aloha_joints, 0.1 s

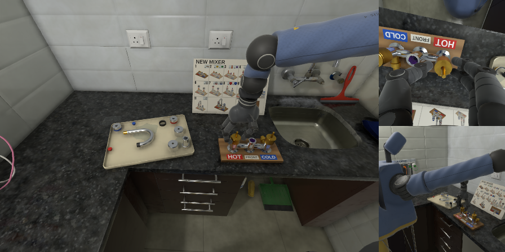R joints 119 49 -121 131 -72 9 79, 583 -264 97, 0 0 -100, 3 100 0, 41, tips 0 -33 176, 15 31 178, -15 31 178. Torso joints 659. Base. Head -6 44. Camera 137 -15 619, 71 -7 -70, -10 -99 0
[2.085, 0.858, -2.107, 2.278, -1.260, 0.161, 1.387, 0.27, 0.000, -0.033, 0.176, 0.015, 0.031, 0.178, -0.015, 0.031, 0.178, 0.659, 0.000, 0.000, 0.000, -0.102, 0.766]

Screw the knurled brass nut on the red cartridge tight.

[2.092, 0.854, -2.120, 2.275, -1.251, 0.163, 0.966, 0.27, 0.000, -0.033, 0.176, 0.015, 0.031, 0.178, -0.015, 0.031, 0.178, 0.659, 0.000, 0.000, 0.000, -0.100, 0.766]
